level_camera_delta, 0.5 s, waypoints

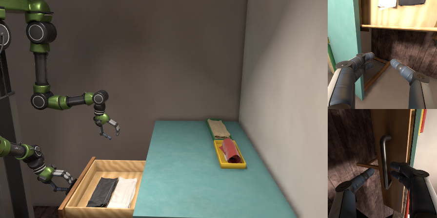R -487 763 1233, 88 47 -5, 47 -88 -2, 36, tips 0 -27 145, 12 26 146, -12 26 147. L -298 608 1516, 53 85 -3, -85 53 5, 36, tips 0 27 145, 12 -26 146, -12 -26 146. Base. Camera 1491, 0 28 96, 100 1 0

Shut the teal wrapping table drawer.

R527511499500500500501t500499500m500500500 L500500500t500500500i500500500m500500500 B500500500
